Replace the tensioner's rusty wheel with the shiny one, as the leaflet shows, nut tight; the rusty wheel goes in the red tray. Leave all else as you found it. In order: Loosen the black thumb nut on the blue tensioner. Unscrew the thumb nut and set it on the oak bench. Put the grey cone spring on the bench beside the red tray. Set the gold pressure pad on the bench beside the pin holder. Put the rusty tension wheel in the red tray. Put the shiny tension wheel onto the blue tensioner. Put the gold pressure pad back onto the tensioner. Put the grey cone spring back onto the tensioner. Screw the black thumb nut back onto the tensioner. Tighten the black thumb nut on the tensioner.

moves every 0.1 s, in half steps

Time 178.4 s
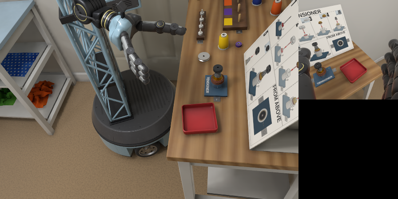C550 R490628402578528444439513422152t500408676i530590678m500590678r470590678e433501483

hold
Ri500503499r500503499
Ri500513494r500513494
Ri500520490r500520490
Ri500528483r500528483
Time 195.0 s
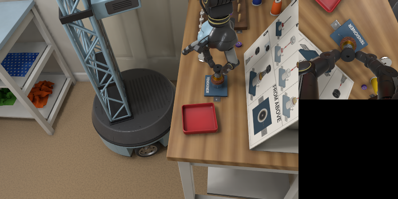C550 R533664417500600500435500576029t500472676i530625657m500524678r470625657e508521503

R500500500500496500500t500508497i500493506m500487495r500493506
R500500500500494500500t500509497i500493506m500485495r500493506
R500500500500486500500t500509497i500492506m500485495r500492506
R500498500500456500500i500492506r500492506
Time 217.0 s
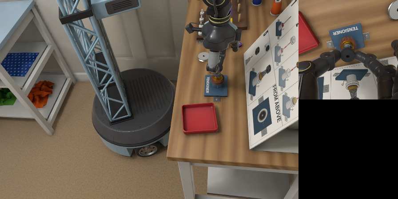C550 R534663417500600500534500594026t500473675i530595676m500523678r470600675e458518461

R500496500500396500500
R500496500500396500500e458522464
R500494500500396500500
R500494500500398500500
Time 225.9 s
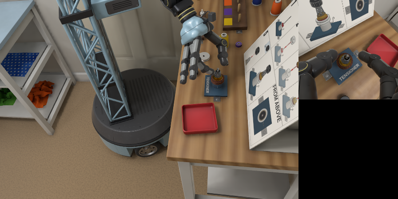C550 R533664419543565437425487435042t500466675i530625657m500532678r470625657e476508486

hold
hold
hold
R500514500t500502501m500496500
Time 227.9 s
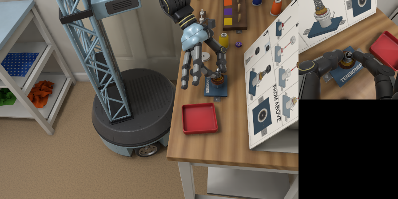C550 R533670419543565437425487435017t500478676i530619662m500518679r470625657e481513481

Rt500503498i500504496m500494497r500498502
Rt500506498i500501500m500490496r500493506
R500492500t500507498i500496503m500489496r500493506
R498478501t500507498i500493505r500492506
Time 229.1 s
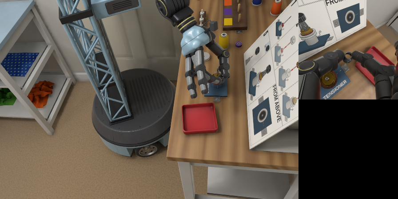C550 R533662400546564438427487433014t500480675i530600674m500517678r470600674e472511478

R495540382496492498500r500496502
R498540385498492497500r500496501
R498540385498492497500
R495542385496494495500
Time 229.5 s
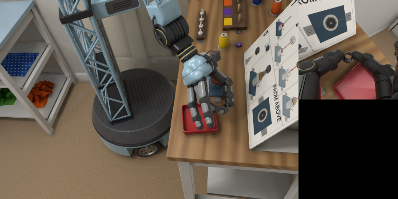C550 R533670377550562440431487429014t500480675i530600675m500517678r470594676e468523459

R498542395496494495500
R498542412498494497500e480562433
R499538441
R500536473499496498500
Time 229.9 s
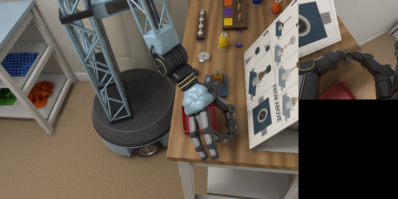C550 R533678359553560441433487427014t500480675i530600675m500517678r470594676e464535446

R501526494
R500512500
hold
hold
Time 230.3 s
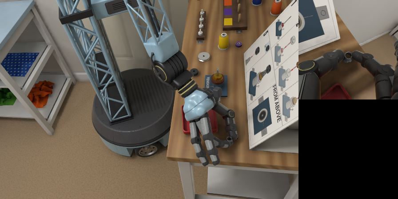C550 R533682358554560441434487426014t500480675i530600675m500517678r470594676e464538443

hold
R498504501
R498508501
R498510501
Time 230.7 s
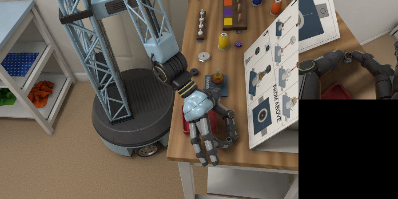C550 R532683358554560441434487426014t500480675i530600675m500517678r470594676e464538443

R500510500
R501510502
R500512500
R500510500
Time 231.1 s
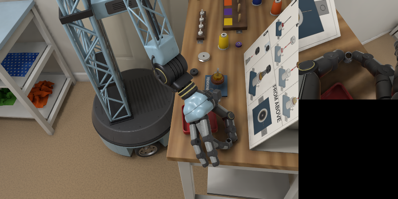C550 R533684358555559441434488426014t500480675i530600675m500517678r470594676e464540442

R500500500
hold
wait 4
R500498500t500504499m500494498
Rt500501500m500499500
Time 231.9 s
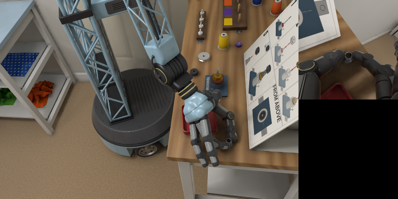C550 R533684358554560441434488426015t500480675i530600675m500517678r470594676e464540442

Rt500499500m500501500
hold
Rt500499500m500500499
Rt500499500m500501500
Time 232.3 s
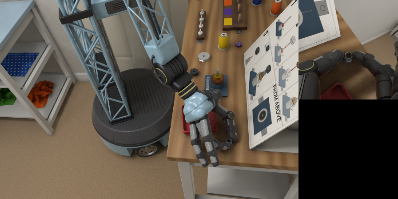C550 R533684358554560441434488426018t500478676i530600675m500519678r470594676e464539442

Rt500495500i500503498m500505500r500504498
R498496501t500490500i500513492m500509500r500514493
R498486501i500519488r500522488
R500470500t500494500i500518487m500504500r500518489
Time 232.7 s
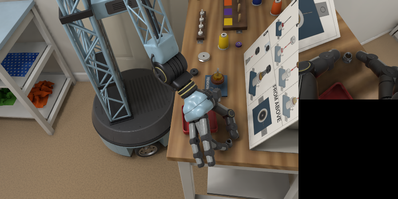C550 R532682358554560441434487426034t500470676i530614666m500527678r470611667e464539442

R500452500t500499500r500513491
R500442500i500507494r500510492
R500446500i500504496
R501462502r500505496
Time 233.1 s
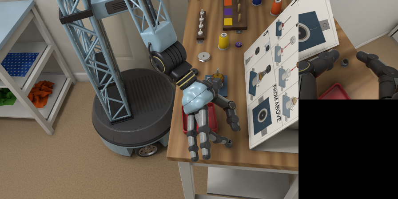C550 R532672358554560441434487426034t500470676i530623658m500527678r470622659e461532447

R501480502i500502498
hold
hold
hold
Rt500497501m500503501
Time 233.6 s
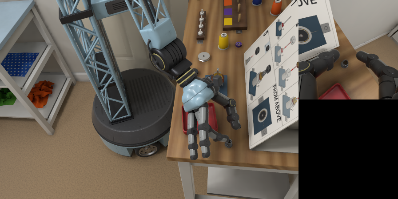C550 R533671358554560441434487426034t500470676i530624657m500527678r470624657e460530448

Rt500482506m500518505
Rt500460506m500540505
Rt500445500m500553500
Rt500457496m500545495
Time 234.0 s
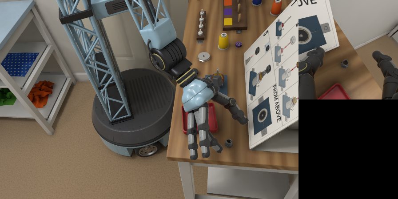C550 R533671358554560441434487426123t500427682i530624657m500573683r470624657e460530448

hold
Rt500485495
hold
Rt500495498
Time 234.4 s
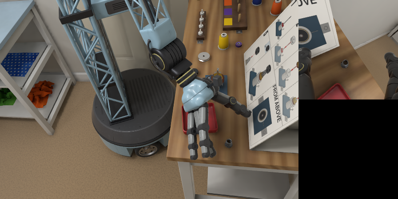C550 R533671358554560441434487426152t500407676i530624657m500590678r470624657e460530448

R500496503503502500500t500502499m500497499
R500490507507506502500t500507500m500493500
R503486520512510503500t500509500m500491500
R503488535518512504500t500510500m500490500
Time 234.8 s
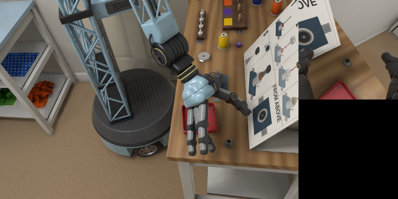C550 R533669361551564442430491429143t500416676i530624657m500581679r470624657e461528451

R504490549524514505500t500510500m500490500
R503490558528516507500t500508499m500490499
R503492565531516509500t500507499m500490499
R504494569531516509500t500506500m500490500
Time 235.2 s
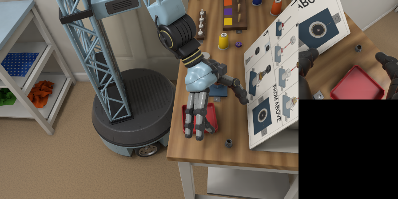C550 R533668373542576451423501436119t500426676i530624657m500568678r470624657e462521459

R504494569530516510500t500506500m500490500
R503496572529516513500t500507500m500489501
R505496571529516513500t500508500m500488500
R504498569529516513500t500509500m500488500
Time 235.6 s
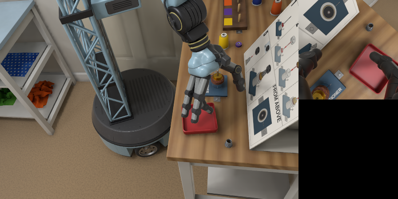C550 R533667387531588463416506446098t500433676i530624657m500555678r470624657e467515468

R504500569529516513500t500509500m500489498
R504500569528514514500t500509500m500489493e524490529
R505502568528514514500t500509499m500489488
R503502565526514516500t500509500m500490485
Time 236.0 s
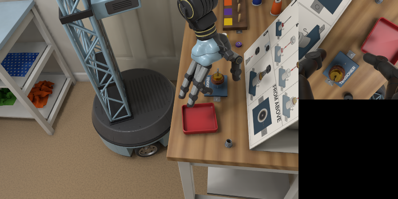C550 R533667401519595477410508457073t500443676i530624657m500539669r470624657e472513475

R504506564527514517500t500509500m500490489
R503510562526516518500t500510496m500490494
R503514555525516517500t500511491m500496498
R504518546522514516500t500511486m500497499
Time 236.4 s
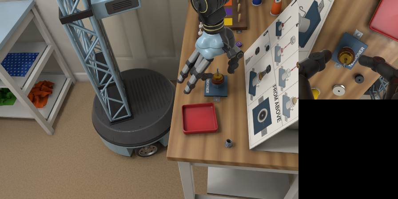C550 R533669414507599492405504468050t500456670i530624657m500530660r470624657e478514478

R501520532518510514500t500510485m500498500
R502520516513508511500t500510490
R502516506509504506500t500508495e509516481
R501508502t500497505i500499501m500497499r500499501
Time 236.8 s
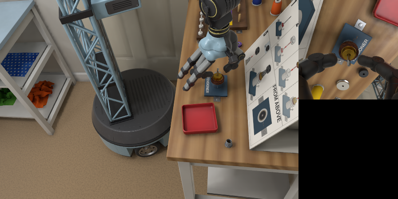C550 R534673417500600500404500473037t500468657i530624657m500528660r470624657e483517476

R499502498t500494504i500501500m500499500r500501500
R498500501500500500500t500498499m500501500
Rt500503496m500501500
R500500500t500504497
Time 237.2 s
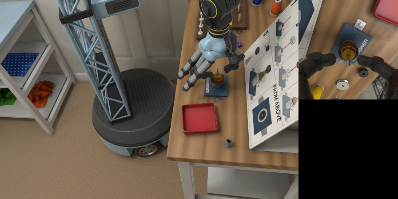C550 R533673417500600500404500473039t500465658i530625656m500528660r470624658e482517475

Rt500503499
Rt500504500
R500504500t500502499i500499501m500498499r500500499
R500508500t500501500m500501500r500501499
R500512500t500502500r500502498
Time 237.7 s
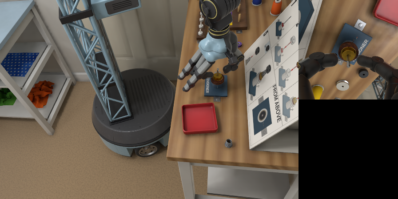C550 R533674417500600500404500473035t500469657i530625657m500527659r470622660e483518475

R500512500m500501501r500505496
R500510500
R500510500r500502498
R500508500
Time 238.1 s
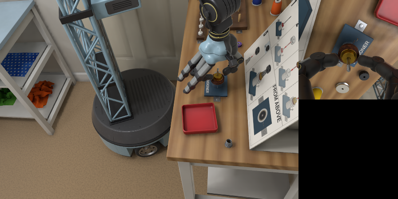C550 R533676417500600500404500473035t500470658i530624657m500528660r470625656e484519474

R500508500
R500506500
R500506500
R500506500
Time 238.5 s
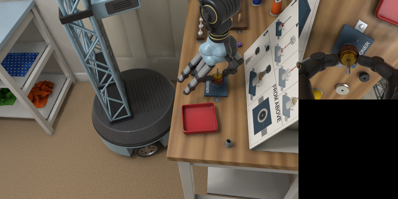C550 R533677417500600500404500473035t500470658i530624657m500528660r470625656e484520473

R500500500
hold
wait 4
R500498500t500501500m500499500
Rt500504500m500495500
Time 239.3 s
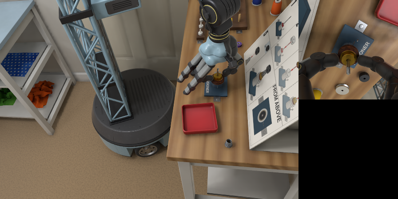C550 R533677417500600500404500473034t500470658i530624657m500527660r470625656e484520473

Rt500505500
Rm500495500
Rt500503500m500495500
Rt500498500m500499500
R501500502t500500499i500499501m500496498r500497502
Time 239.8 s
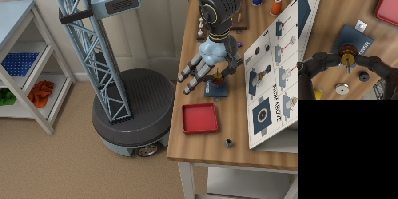C550 R533677417500600500404500473026t500473658i530624657m500523660r470625657e484519474

Rt500501498i500496503m500495497r500494505
Rt500503499i500495504m500494498r500493506
Rt500503499i500494505r500493505
Ri500492506m500493497r500492506
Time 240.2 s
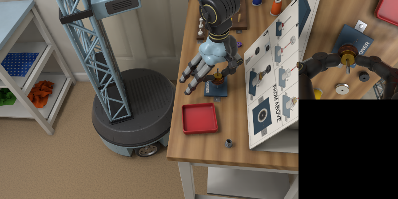C550 R533677417500600500404500473026t500474658i530619662m500523660r470616664e484519474

R501498502t500504499i500492506m500492497r500492506
R501484502t500504498i500492506m500491496r500493505
R501468502t500505498i500492505m500490496r500492505
R500446500t500506497i500492505m500489495r500492505
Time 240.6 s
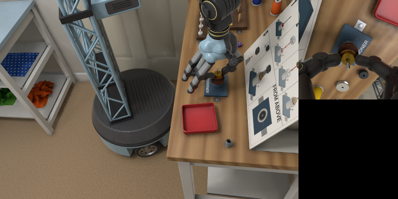C550 R533673417500600500404500473026t500474658i530608670m500523660r470607670e483518475

R500436503i500493504m500488495r500492505
R497438512i500493504r500492504
R491454529500498503500i500494503r500494503
R482488563499496506500i500495503r500495502
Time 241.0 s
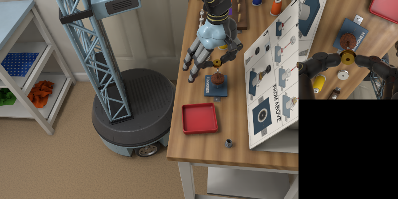C550 R532662420499600499404499472025t500474658i530600674m500522661r470598675e479512482

R473518589499494506500i500495502r500496502e495476541
R466538606499494506500e498480538
R463540609498494507500e504482542
R464542610498494507500i500498501
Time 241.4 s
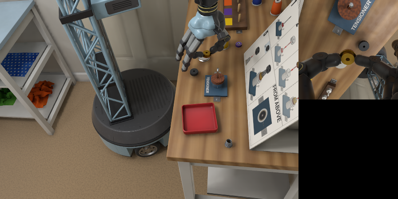C550 R525670441496600498405495468025t500474658i530596676m500522661r470595676e479508490

R464542610498494507500
R465544608499494506500
R467544604500494507500
R472544590500494507500
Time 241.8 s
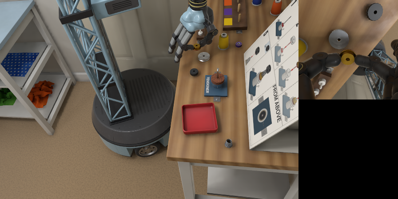C550 R518678462492600496407491464025t500474658i530594677m500522661r470595676e483506499

R478542571499496506500e534510520
R487538539500498503500e532516504
R495532514500498503500e529518492
R500520503
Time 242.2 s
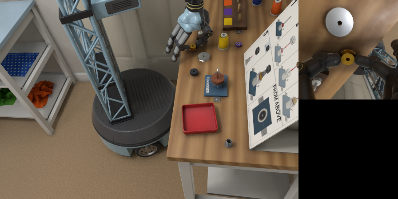C550 R516686469489599496408488463025t500474658i530594677m500522661r470595676e490509501

hold
hold
hold
hold
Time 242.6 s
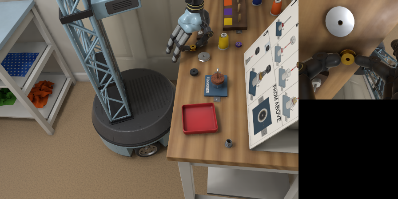C550 R516686470489599496408488462025t500474658i530594677m500522661r470595676e491510500

R500502500
R500506500
R502510499
R502512499
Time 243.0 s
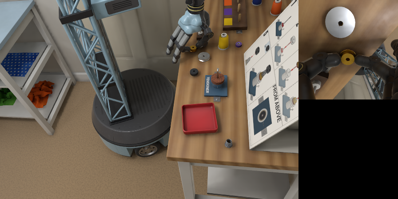C550 R516688470489599496408488462025t500474658i530594677m500522661r470595676e492510500

R500512500
R500500500
hold
hold
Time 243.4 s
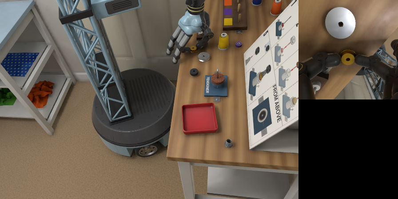C550 R516688470489599496408489462025t500474658i530594677m500522661r470595676e492511500

hold
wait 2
R498498501t500505498m500490494
Rt500502499m500495498
Rt500500499m500500501
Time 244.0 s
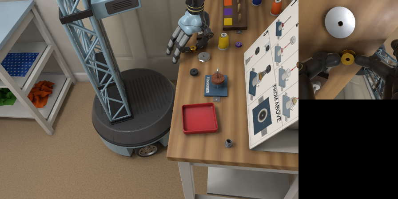C550 R516688470489599496408488462025t500474658i530594677m500522661r470595676e492511500

Rt500499500m500501501
Rt500499500m500502500
Rt500498500
Rt500497500i500506497m500504499r500505497
